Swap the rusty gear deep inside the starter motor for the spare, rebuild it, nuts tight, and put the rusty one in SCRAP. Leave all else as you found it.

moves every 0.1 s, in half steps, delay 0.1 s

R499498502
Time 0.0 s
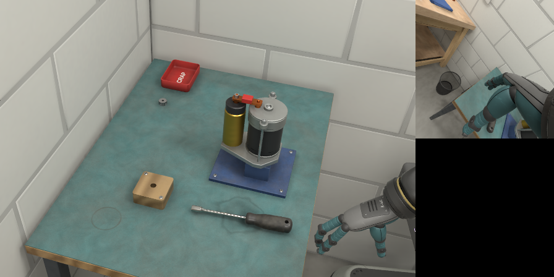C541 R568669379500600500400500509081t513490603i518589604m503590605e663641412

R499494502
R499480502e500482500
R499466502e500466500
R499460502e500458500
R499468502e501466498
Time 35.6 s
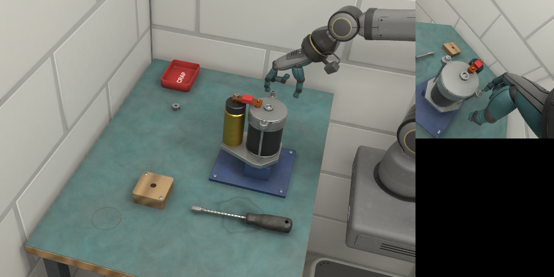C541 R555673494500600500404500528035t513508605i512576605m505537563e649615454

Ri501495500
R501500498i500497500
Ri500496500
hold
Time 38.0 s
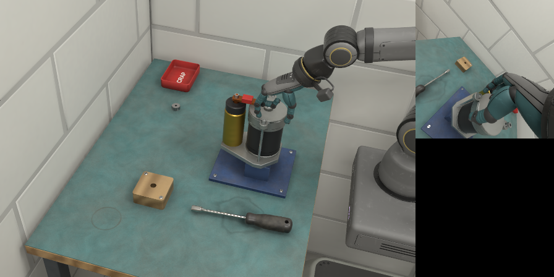C541 R546671468500600500404500528032t513508605i513570605m505537563e648616449

hold
R499508502
R500516500
R504516500
R510512497
R516506491
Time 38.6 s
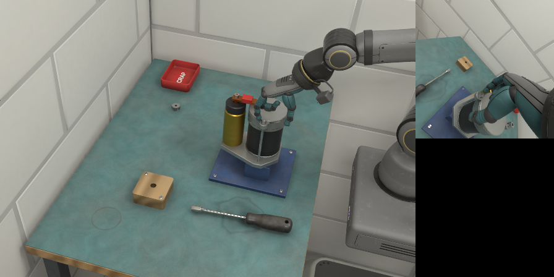C541 R546673467500600500404500528032t513508605i513570605m505537563e648616449

R521504484
R522502481
R522502482i500495501
R516500491i500492501
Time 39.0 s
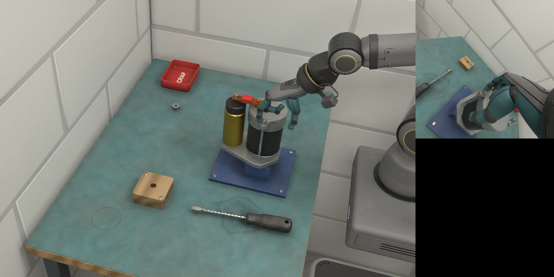C541 R548673465500600500404500528036t513508605i513577605m505537563e651617448

R511500500i500489501
R504498512i500491500
R495500519
R489500524i500501500
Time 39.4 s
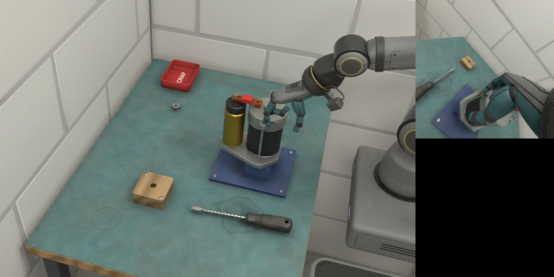C541 R550673464500600500404500528031t513508605i513568606m505537563e653618447

R484500526i500504500
R482500525i499507500
R479500522i498510500
Ri498514500
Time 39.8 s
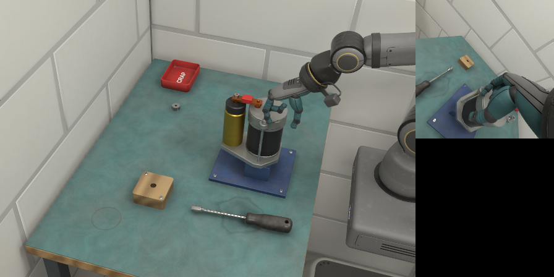C541 R549673467500600500404500528027t513508605i514560605m505537563e651617449

R483500504i498518500
R490502492499500502500i499520500
R499502485
R510500480i501498500
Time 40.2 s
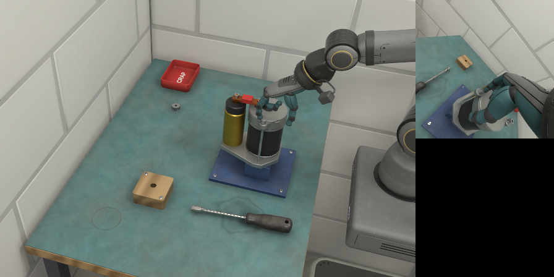C541 R547673469500600500404500528035t513508605i512575605m505537563e649616449

R514500480i501494501
R516500480i501493501
R516500485
R514498490i500490500
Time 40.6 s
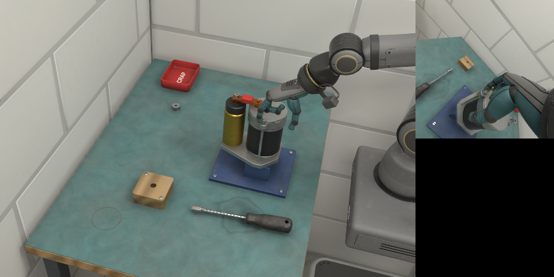C541 R548673465499600500404499528037t513508605i513578605m505537563e651617448

R511498500i500489500
R504498512i499491500
R495500519i500497500
R489500524i500502500
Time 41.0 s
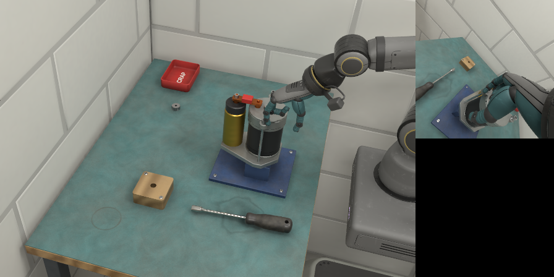C541 R550673464499600500404499528032t513508605i513568605m505537563e653618447

R484500526
R482500525i499507500
R479502522i498511500
R482502514i498515501
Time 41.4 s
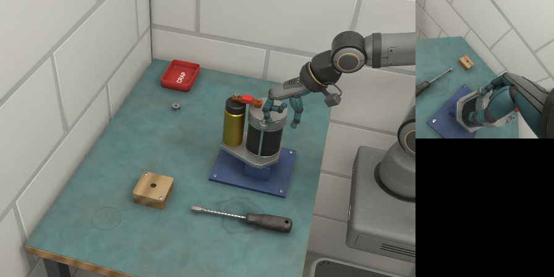C541 R549673467500600500404500528027t513508605i514560605m505537563e651617449

R483502504i498519501
R490502492i499520500
R501500485i500507499
R510498480i501497500
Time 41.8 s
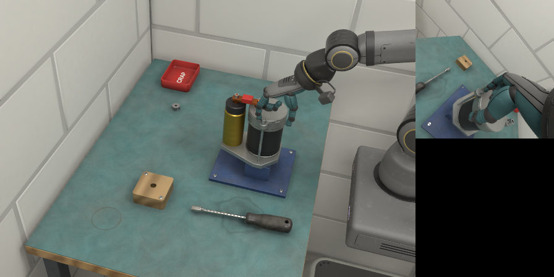C541 R547673469500600500404500528035t513508605i512576605m505537563e649616450

R514498480i501493500
R514500480
R516500485i500493500
R514500490i500490501
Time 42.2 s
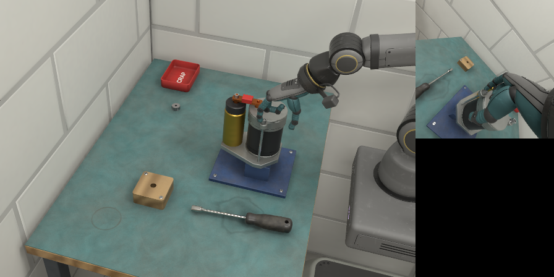C541 R548673465499600500404499528036t513508605i513578605m505537563e651617448

R511500500i500489501
R504500512i500491500
R495500519i500497500
R489498524i500502500
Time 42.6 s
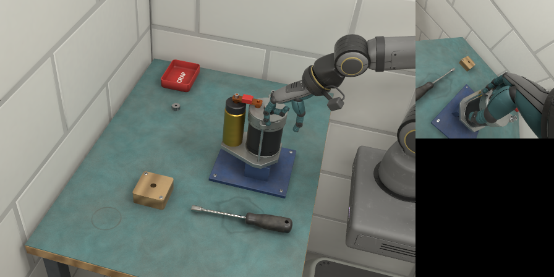C541 R550673464499600500404499528031t513508605i513568605m505537563e653618448

R484498526
R482500525i499507500
R481500523i498510500
R482502514i498515500
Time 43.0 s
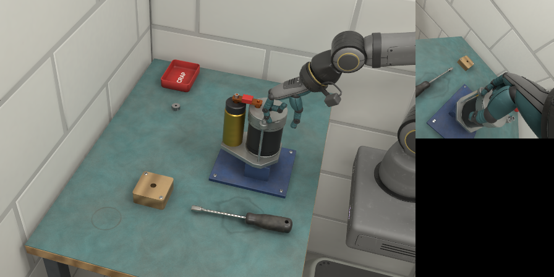C541 R549673467500600500404500528027t513508605i514560605m505537563e651617449

R483500506i498519500
R489500494i498521500
R499502485
R510500480i501498500
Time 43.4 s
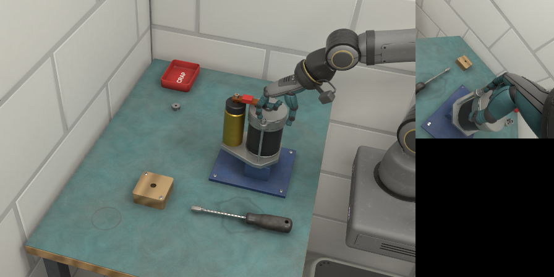C541 R547673469500600500404500528035t513508605i512575605m505537563e649616450

R515500478i501493501
R516500480
R516500485i501493501
R514498490i501490501
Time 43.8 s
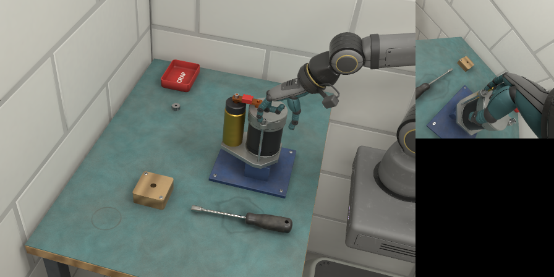C541 R548673465499600500404499528037t513508605i512578605m505537563e652617449

R511498500i500488501
R504500512i499491500
R495500519i500498500
R489500524i500502500
